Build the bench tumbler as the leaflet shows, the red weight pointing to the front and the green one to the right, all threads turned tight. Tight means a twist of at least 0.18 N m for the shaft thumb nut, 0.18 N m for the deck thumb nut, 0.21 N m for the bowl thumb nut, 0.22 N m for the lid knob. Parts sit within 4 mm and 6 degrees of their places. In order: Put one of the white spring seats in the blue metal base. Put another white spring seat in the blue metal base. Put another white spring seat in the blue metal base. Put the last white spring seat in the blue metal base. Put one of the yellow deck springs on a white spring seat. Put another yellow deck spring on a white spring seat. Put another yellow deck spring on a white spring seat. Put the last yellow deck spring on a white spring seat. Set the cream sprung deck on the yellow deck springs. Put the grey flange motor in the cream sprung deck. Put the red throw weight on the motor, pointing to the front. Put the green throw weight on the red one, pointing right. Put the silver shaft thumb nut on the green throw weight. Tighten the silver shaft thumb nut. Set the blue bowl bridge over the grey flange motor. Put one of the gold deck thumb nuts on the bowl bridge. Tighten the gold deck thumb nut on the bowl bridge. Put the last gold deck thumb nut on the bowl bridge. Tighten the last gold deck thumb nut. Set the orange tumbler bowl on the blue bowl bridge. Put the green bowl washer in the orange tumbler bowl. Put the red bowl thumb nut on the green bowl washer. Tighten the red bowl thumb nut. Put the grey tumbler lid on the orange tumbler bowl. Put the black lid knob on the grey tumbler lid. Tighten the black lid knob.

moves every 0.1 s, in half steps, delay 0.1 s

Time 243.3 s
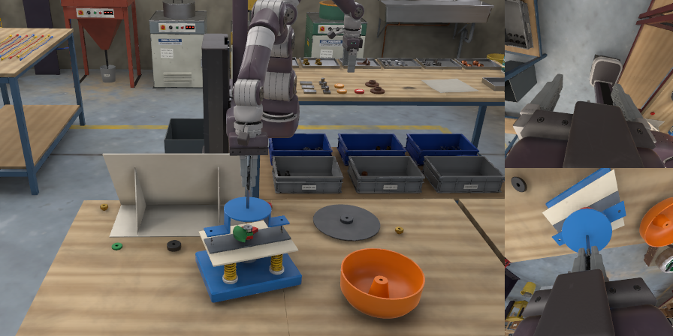C526 R501654540501598483600500507012e514562607 L604644780501600500505500400094e550549760

R499514503
R500504504
hold
hold
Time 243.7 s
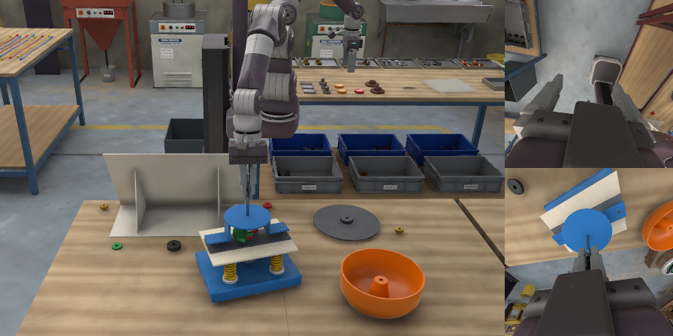C526 R501659540501599484600500507012e513564605 L604644780501600500505500400094e550549760

hold
R499506503
R499516503
R499514503
